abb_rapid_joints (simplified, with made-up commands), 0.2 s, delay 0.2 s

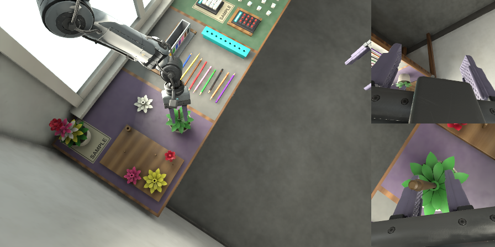R joints 2 54 -86 93 38 -40 -102, 240 -343 99, 54 -14 -83, -26 -97 0, 36. L joints 60 58 -93 106 -47 -13 -152, 414 219 287, 11 -32 -94, 97 -15 17, 94. Torso joints 665. Base. Camera 481 -441 957, -24 12 -96, 44 90 1
T_ROB_R: MoveAbsJ [1.7,54.2,-86.1,93.0,37.8,-40.1,-102.4], v10, fine, tool0;
T_ROB_R: g_MoveTo 36.4;
T_ROB_L: MoveAbsJ [59.7,57.5,-93.3,106.0,-47.2,-13.0,-152.3], v10, fine, tool0;
T_ROB_L: g_MoveTo 94.0;
Set_torso [665.5];
Set_base [0.0,0.0,0.0];

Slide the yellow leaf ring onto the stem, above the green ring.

T_ROB_R: MoveAbsJ [1.6,58.3,-86.0,100.5,39.6,-42.9,-104.9], v200, fine, tool0;
Set_base [0.0,0.1,0.0];
